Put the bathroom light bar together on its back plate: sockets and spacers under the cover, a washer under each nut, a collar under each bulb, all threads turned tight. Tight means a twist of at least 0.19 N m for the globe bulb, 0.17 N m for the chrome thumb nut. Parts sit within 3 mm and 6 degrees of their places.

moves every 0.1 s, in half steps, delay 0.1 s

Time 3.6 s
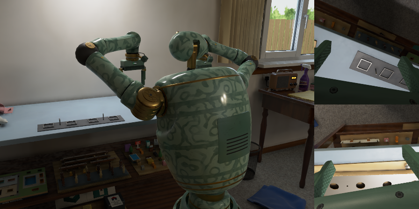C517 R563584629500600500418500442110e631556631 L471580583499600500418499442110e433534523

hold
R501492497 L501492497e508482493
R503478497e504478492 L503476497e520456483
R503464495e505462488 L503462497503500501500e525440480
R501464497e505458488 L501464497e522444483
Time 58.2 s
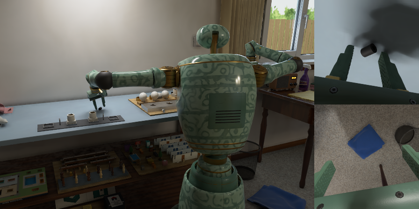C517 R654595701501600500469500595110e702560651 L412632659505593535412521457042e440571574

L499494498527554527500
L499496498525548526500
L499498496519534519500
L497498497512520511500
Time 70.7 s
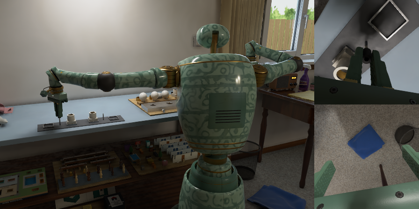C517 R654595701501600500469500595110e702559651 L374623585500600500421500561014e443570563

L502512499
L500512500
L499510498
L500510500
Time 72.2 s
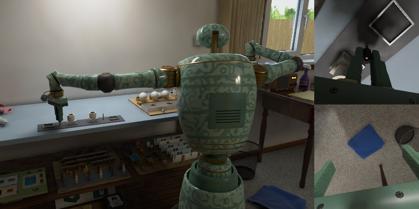C517 R654595701501600500469500595110e702559651 L374628585500600500421500561014e443571563

L500502500
hold
L501504497
L499508498
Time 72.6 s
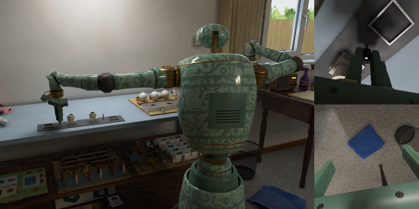C517 R654595701501600500469500595110e702559651 L374628585500600500421500561014e443571563

L499510498
L500510500
L502512499
L500512500
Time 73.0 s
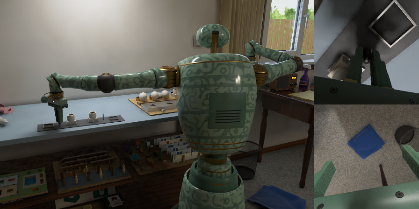C517 R654595701501600500469500595110e702559651 L374630585500600500421500561014e443572563

L499510498
L500510500
hold
hold
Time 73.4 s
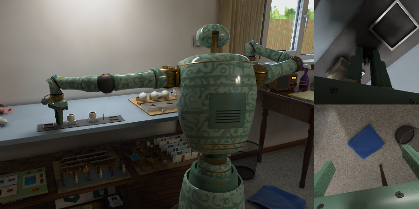C517 R654595701501600500469500595110e702559651 L374633585500600500421500561014e443572564

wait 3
L500502500
hold
hold
L500502500500500500513
hold
hold
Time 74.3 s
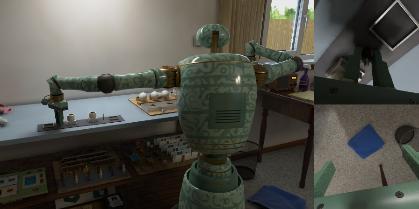C517 R654595701501600500469500595110e702559651 L374633585500600499421500561027e443572564

hold
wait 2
L499484498
L499466498
L502442499
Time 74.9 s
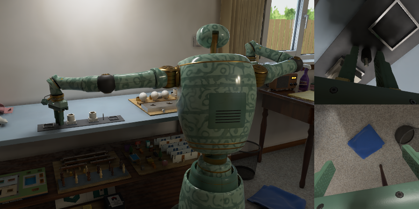C517 R654595701501600500469500595110e702559651 L374632585500600499421500561027e443572564

L502426499e498488501
L500432500
L500454500
L500476500
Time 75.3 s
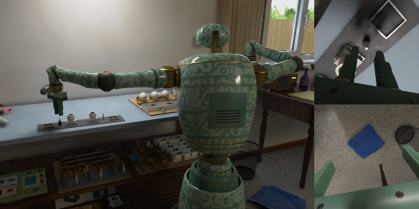C517 R654595701501600500469500595110e702559651 L374619585500600500421500561027e443569563

hold
hold
L501500497
hold
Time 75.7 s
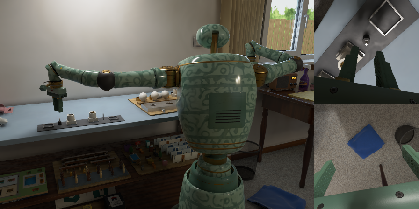C517 R654595701501600500469500595110e702559651 L374616585500600500421500561027e443569564

B500499500
B502493500
B506482500
B510469500
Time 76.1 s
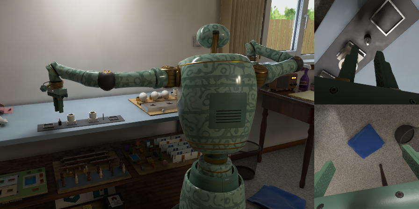C517 R655594701501600500469500595110e703559651 L375616585500600500421500561027e444569564

B513457499
B516448499
B518443500
B519441500
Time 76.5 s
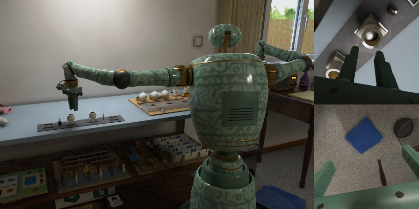C517 R674594710501600500469500595110e720559659 L394616595500600500421500561027e460569572

B518442499
B517446499
B514454500
B511465500
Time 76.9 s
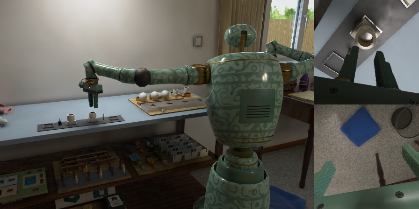C517 R695595720500600500469500595110e743559670 L415615605500600499421500561027e484569584

B507477499
B503490499
hold
hold
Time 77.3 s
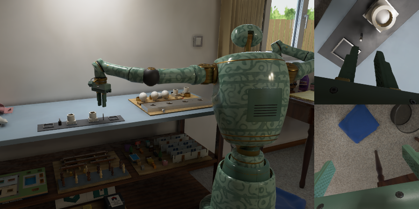C517 R706595725500600500469500595110e753559674 L426615611500600499421500562027e494569589

hold
hold
hold
hold
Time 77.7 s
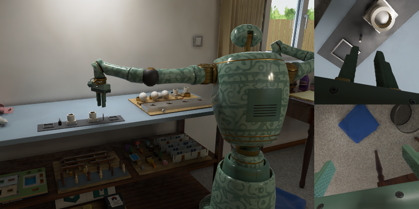C517 R705595725501600500469500595110e753559674 L425616610500600499421500562027e494569589

L507490508500500500529
L519478521
L542474548500502500500
L562478573500506500500
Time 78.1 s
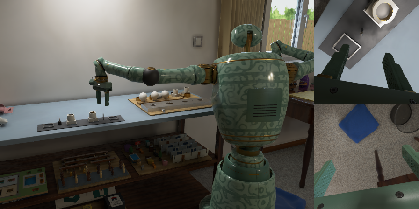C517 R705595725501600500469500595110e753559674 L427614613500600499421500562056e494568588

L576486589499510498500
L582492596501510497500
L583496600501512497500e496496508
L583498600501512497500e494500514
